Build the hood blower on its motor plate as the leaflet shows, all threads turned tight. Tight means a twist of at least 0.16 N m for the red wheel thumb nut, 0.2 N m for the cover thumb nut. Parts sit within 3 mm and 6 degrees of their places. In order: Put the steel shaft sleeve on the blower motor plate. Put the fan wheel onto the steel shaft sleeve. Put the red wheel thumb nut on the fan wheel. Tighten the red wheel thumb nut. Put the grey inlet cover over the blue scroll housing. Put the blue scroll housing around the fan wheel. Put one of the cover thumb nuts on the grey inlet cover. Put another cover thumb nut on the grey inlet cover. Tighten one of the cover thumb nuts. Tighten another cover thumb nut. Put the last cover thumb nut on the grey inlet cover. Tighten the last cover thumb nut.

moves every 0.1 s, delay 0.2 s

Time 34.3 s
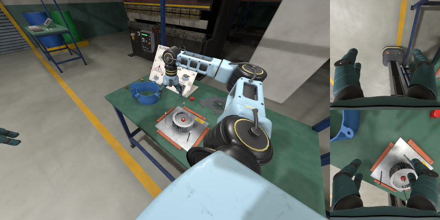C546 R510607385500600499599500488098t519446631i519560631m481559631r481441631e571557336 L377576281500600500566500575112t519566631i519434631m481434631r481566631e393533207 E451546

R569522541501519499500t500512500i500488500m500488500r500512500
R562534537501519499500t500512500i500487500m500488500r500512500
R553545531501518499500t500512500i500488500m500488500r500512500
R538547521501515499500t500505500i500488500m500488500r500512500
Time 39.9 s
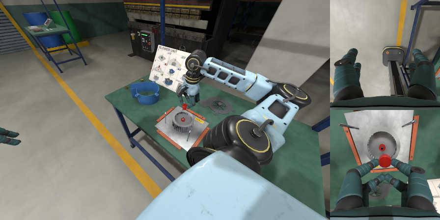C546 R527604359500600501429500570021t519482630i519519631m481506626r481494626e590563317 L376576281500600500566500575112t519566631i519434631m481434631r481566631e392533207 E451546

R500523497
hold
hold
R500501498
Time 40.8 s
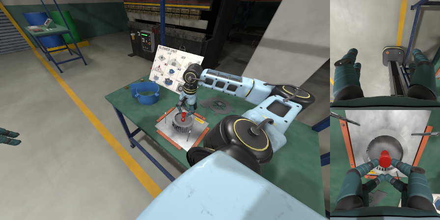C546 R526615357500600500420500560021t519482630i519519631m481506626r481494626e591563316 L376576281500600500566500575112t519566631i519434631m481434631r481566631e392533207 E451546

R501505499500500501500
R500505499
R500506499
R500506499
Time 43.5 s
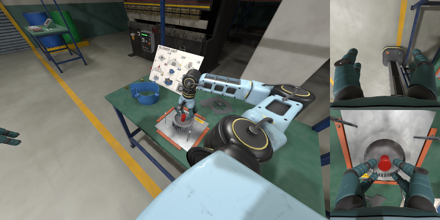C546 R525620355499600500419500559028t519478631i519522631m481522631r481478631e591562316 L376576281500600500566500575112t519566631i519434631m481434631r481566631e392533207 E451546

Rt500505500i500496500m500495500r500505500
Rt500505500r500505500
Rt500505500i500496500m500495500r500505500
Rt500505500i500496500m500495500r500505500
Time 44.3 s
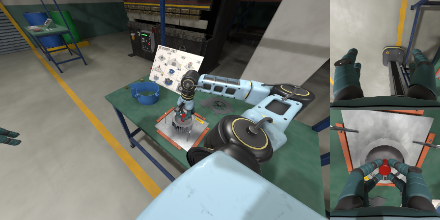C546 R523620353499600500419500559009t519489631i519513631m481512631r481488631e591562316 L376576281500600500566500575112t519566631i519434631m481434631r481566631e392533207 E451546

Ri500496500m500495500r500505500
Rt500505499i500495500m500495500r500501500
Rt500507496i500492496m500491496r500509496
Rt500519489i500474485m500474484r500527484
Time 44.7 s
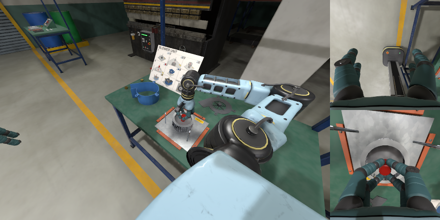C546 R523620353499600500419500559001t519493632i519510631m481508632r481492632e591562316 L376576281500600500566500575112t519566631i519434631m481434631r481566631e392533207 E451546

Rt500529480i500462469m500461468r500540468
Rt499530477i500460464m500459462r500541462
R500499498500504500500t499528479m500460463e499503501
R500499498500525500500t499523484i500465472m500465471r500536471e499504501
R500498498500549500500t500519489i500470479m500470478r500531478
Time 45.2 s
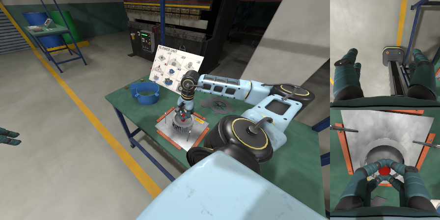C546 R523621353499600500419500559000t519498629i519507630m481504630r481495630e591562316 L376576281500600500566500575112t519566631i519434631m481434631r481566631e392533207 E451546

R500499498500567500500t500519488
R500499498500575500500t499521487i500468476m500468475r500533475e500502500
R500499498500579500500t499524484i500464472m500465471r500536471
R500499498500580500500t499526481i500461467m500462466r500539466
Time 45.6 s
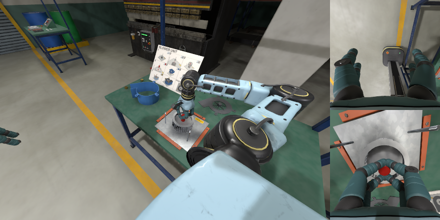C546 R523620353499600500460500592000t520497629i519507630m481505630r481495630e590563316 L376576281500600500566500575112t519566631i519434631m481434631r481566631e392533207 E451546

R500499498500580500500t499527479i500460464m500460463r500540463e500503500
R499499498500580500500
R499499498500580499500t499527480i500460465
R499499498500580499500e500502501
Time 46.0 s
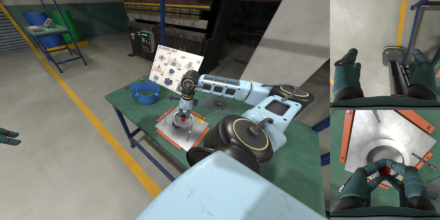C546 R523621353499600500536500593000t520498629i519507630m481505630r481495630e590563316 L376576281500600500566500575112t519566631i519434631m481434631r481566631e392533207 E451546

R499499499501580500500
R499498499501580500500e498504501
R499499499501581500500
R499499500500581500500
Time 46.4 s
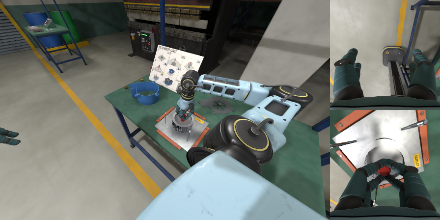C546 R523620353500600500598500520000t520498629i519507630m481505630r481495630e590564316 L376576281500600500566500575112t519566631i519434631m481434631r481566631e392533207 E451546

R499499500500580500500e498501502
R499499500500580500500
R499499500501580499500e500503501
R499499500501581499500
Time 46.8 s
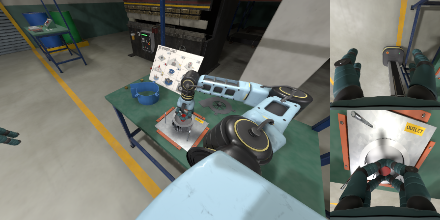C546 R523621353500600500583500445000t520498629i519507630m481505630r481495630e590564316 L376576281500600500566500575112t519566631i519434631m481434631r481566631e392533207 E451546

R500499500500580499500e498503502
R500499500500580500500
R500499500500580500500
R500499500501581500500e499501501
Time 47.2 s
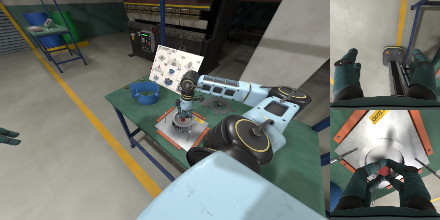C546 R523621353500600500498500400000t520498629i519507630m481505630r481495630e590565316 L376576281500600500566500575112t519566631i519434631m481434631r481566631e392533207 E451546

R500499500501581500500
R501499500500580500500t499526481i500461465m500461464r500539464e498504501
R501499500500580500500t499518488i500469477m500469476r500531476
R501499499500576500500t499502497i500489493m500491493r500510493e498505501
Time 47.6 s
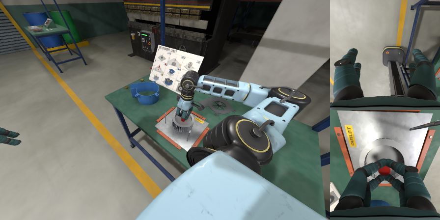C546 R523621353500600500427500431000t520498629i519507630m481505630r481495630e590565316 L376576281500600500566500575112t519566631i519434631m481434631r481566631e392533207 E451546

R501499499500556500500t499489502i500506501m500508501r500492501
Rt499488502i500508501m500510501r500490501
hold
Rt499492502i500506501r500490502
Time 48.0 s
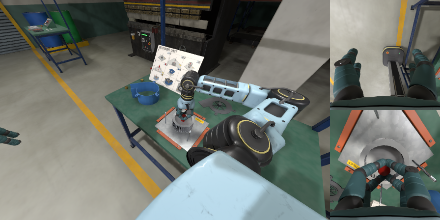C546 R523621353500600500400500506000t520495629i519507629m481507630r481495629e591566316 L376576281500600500566500575112t519566631i519434631m481434631r481566631e393533207 E451546

R501499499500501500500r500494501
Rt500499500r500498500
R499499499t500501500
Rr500501500
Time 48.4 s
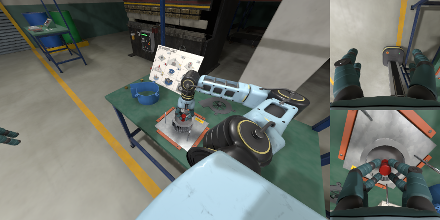C546 R523621353499600500402500518015t519484631i519515631m481515631r481484631e590566316 L376576281500600500566500575112t519566631i519434631m481434631r481566631e392533207 E451546

R500499498500487500500
R501499498500463500500
R500499498500441500500
R500499499500428500500e499497502
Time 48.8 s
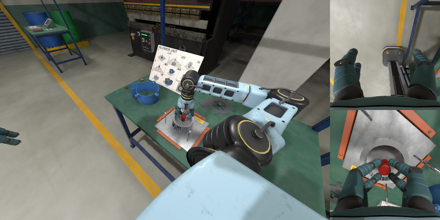C546 R523621353500600500401500511014t519485631i519515631m481515631r481485631e590566316 L376576281500600500566500575112t519566631i519434631m481434631r481566631e392533207 E451546

R500499499500423500500
R500499499500421500500e500500501
R500499499500421500500
R500499499500420500500e500500501
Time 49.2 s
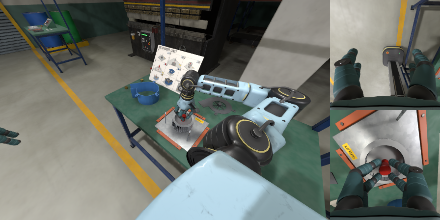C546 R523620353500600500422500438014t519485631i519515631m481515631r481485631e590565316 L376576281500600500566500575112t519566631i519434631m481434631r481566631e392533207 E451546

R500499499500420500500
R500500498500420501500
R500500498500420501500e500499500
R500499498500421500500
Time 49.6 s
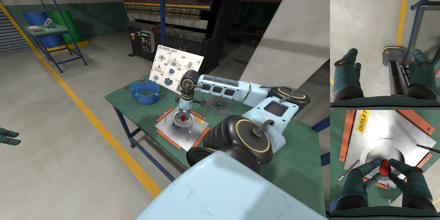C546 R523620353500600500488500401014t519485631i519515631m481515631r481485631e590565316 L376576281500600500566500575112t519566631i519434631m481434631r481566631e392533207 E451546

R501499499501421500500e500500500
R501499499501420500500
R500499499500420501500e500501500
R500499499500420500500
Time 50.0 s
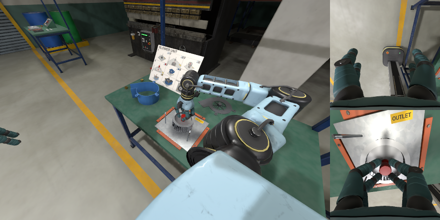C546 R523621353500600500577500437014t519485631i519515631m481515631r481485631e590564316 L376576281500600500566500575112t519566631i519434631m481434631r481566631e392533207 E451546

R500499499500420500500
R500499499500420500500e500499501
R500499498500420500500
R500500498500421500500
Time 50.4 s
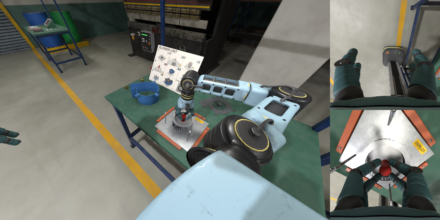C546 R523621353500600500600500510014t519485631i519515631m481515631r481485631e590564316 L376576281500600500566500575112t519566631i519434631m481434631r481566631e392533207 E451546

R501500498500421500500e500499500
R500499499500420501500
R500499499500420501500e500500500
R500499499500420500500
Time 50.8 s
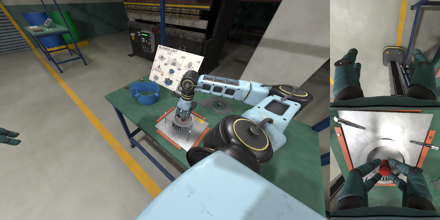C546 R523621353500600500545500589014t519485631i519515631m481515631r481485631e591563316 L376576281500600500566500575112t519566631i519434631m481434631r481566631e392533207 E451546

R500499499500420500500t500505500i500496500m500495500r500505500e500499501
R500499498500420500500
R500499499500434500500t500505500i500496500m500495500r500505500
R500499499500458500500t500505500i500495500m500495500r500505500
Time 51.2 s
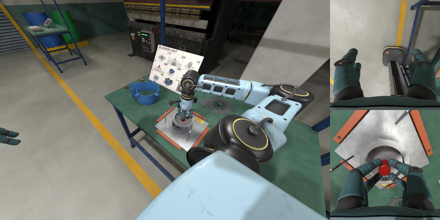C546 R523620353500600500469500595013t519486631i519515631m481515631r481485631e591562316 L376576281500600500566500575112t519566631i519434631m481434631r481566631e392533207 E451546

R500499499500479500500t500505500m500495500r500501500
Rt500505500i500495500m500495500
Ri500495500m500500499
Ri500495500m500500499
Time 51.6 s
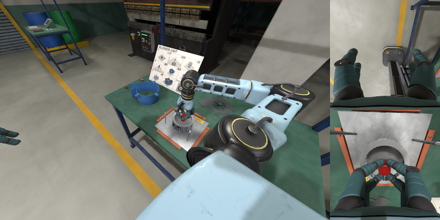C546 R523620353499600500422499562001t519492632i519509631m481509632r481489632e591562316 L376576281500600500566500575112t519566631i519434631m481434631r481566631e392533207 E451546

Rt499513493i500483491m500481490r500520490
Rt499523485i500468477m500465477r500535477
Rt499524484i500468476m500465476r500534476
R501499499r500532478
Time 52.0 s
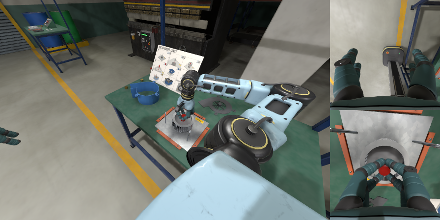C546 R523620353499600500421500561000t519494632i519507631m481508631r481491631e591562316 L376576281500600500566500575112t519566631i519434631m481434631r481566631e392533207 E451546

Rt499522486
R501499499
Rr500531478
Rt499522486i500468476r500532477
Rt499525483i500465471m500465472r500535473
Rt499528480i500462466m500462467r500538468
R501499499500504500500t499529478i500460463m500460464r500540464e500504500
R501499499500525500500m500461464e500504500
R501499499500549500500
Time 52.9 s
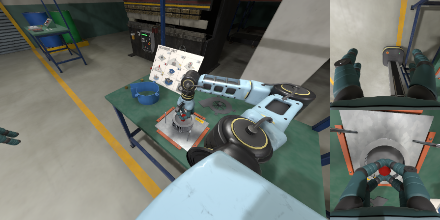C546 R523620353499600500421500561000t519496630i519505630m481503629r481494630e591562316 L376576281500600500566500575112t519566631i519434631m481434631r481566631e393533207 E451546

R501499499500567500500
R501499499500575500500e499501501
R500499499500578500500
R500499499500580500500e499504501
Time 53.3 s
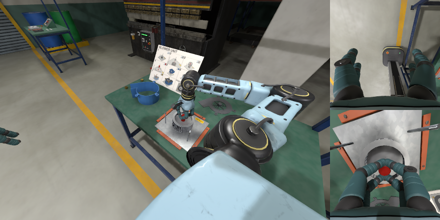C546 R524621353499600500452500588000t519496630i519505630m481503629r481494630e591562316 L376576281500600500566500575112t519566631i519434631m481434631r481566631e393533207 E451546

R500499499500580500500
R500499499500580500500
R500499499500580500500e499501501
R500499499500580500500
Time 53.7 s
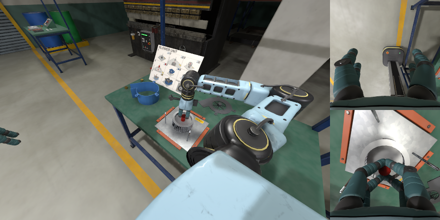C546 R523621353500600500538500593000t519496630i519505630m481503629r481494630e591563316 L376576281500600500566500575112t519566631i519434631m481434631r481566631e392533207 E451546

R500499499500580500500e498505501
R500499499500580499500
R500499500500579499500
R500499500501579499500e500501501
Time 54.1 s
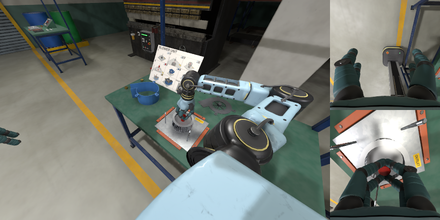C546 R523621353499600500598501518000t519496630i519505630m481503629r481494630e590564316 L376576281500600500566500575112t519566631i519434631m481434631r481566631e392533207 E451546

R500499500501580499500
R500499500501580500500e498504501
R500499500500580500500
R500499500500580500500
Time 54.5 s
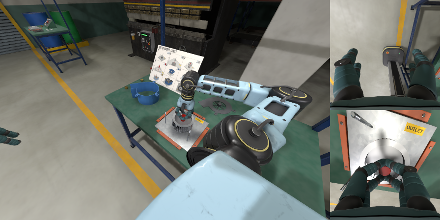C546 R524621353500600500583500444000t519496630i519505630m481503629r481494630e590564316 L376576281500600500566500575112t519566631i519434631m481434631r481566631e392533207 E451546

R500499500500580500500e499502501
R500499500500580499500
R501499500500580499500
R501499500500580500500e498503501
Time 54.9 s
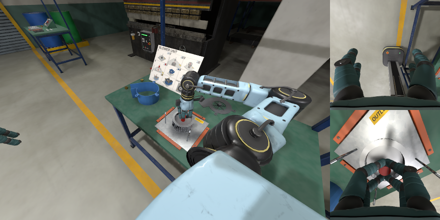C546 R523621353500600500508500400000t519496630i519505630m481503629r481494630e590565316 L376576281500600500566500575112t519566631i519434631m481434631r481566631e392533207 E451546

R501499500501580500500
R501499500501579500500r500540465
R501499500500579500500t499521486i500469475m500470476r500531476e499502501
R501499500500576500500t499503497i500490493m500491494r500510494
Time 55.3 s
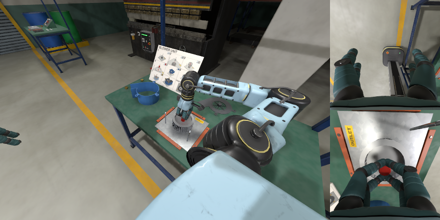C546 R523621353500600500420500440000t519496630i519505630m481503629r481494630e591565316 L376576281500600500566500575112t519566631i519434631m481434631r481566631e393533207 E451546

R501499500500555500500t499490501i500507500m500509501r500493501
R501499499500531500500t499489501i500509501m500511501r500491501
R501499499500513500500i500509502
Rt500493501i500509502m500508502r500493502
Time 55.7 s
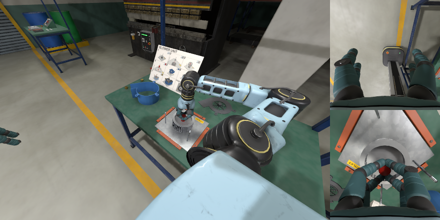C546 R524621353500600500401500510000t519492630i519507629m481507630r481493630e591565316 L376576281500600500566500575112t519566631i519434631m481434631r481566631e393533207 E451546

Rt500498501i500507501m500504501r500497501
Ri500502500m500501500
Rt500501500
Ri500498500
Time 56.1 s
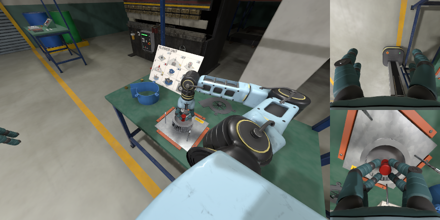C546 R524621353500600500402500517016t518484631i519516631m481515631r481485631e590565315 L376576281500600500566500575112t519566631i519434631m481434631r481566631e392533207 E451546

hold
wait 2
R500499498500475500500e499502501
R500499498500450500500
R500499498500432500500
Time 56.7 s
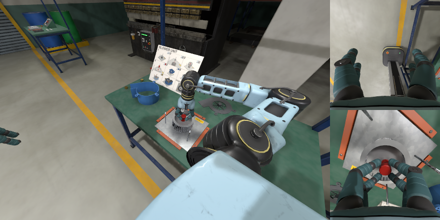C546 R524621353500600500402500517014t518485631i519515631m481515631r481485631e591565315 L376576281500600500566500575112t519566631i519434631m481434631r481566631e392533207 E451546

R500499499500424500500e500499501
R500499499500422500500
R500499499500421500500
R500499499500421500500e500499501
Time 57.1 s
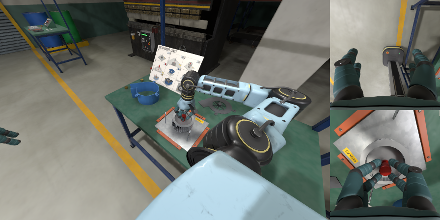C546 R524621353500600500416500446014t518485631i519515631m481515631r481485631e590565315 L376576281500600500566500575112t519566631i519434631m481434631r481566631e392533207 E451546

R500499499500420500500
R500499499500420500500e500500501
R500499498500420500500
R500499498500420500500e501500500
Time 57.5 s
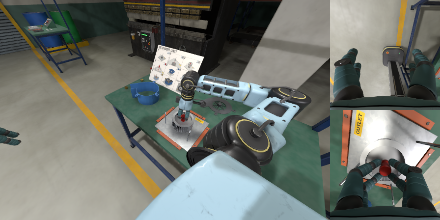C546 R524621353500600500478500403014t518485631i519515631m481515631r481485631e590565316 L376576281500600500566500575112t519566631i519434631m481434631r481566631e392533207 E451546

R500499498500420500500
R500500499500421501500
R500500499500421501500e500500500
R500499499500420501500
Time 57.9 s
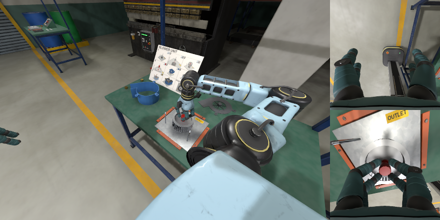C546 R523621353500600500570500429014t518485631i519515631m481515631r481485631e590564316 L376576281500600500566500575112t519566631i519434631m481434631r481566631e392533207 E451546

R500499499500420500500
R501499499501420500500e500499500
R500499499500421500500
R500499498500421501500
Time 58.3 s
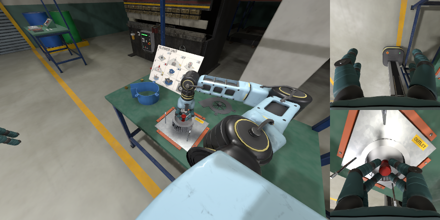C546 R523621353500600500600500499014t518485631i519515631m481515631r481485631e590564316 L376576281500600500566500575112t519566631i519434631m481434631r481566631e392533207 E451546

R500499498500420500500e501498500
R500499498500420501500
R500499499500420500500e501501500
R500499499500420500500
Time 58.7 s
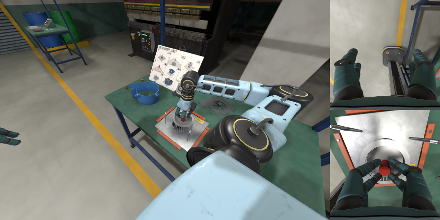C546 R523621353500600500555500584014t518485631i519515631m481515631r481485631e591563316 L376576281500600500566500575112t519566631i519434631m481434631r481566631e392533207 E451546

R501499499500420500500t500505500i500494500m500496501r500505500
R500499499500421500500e500498501
R500500499500425500500t500505500m500496500r500506500
R500500499500445500500t500505500i500494500m500494500r500506500
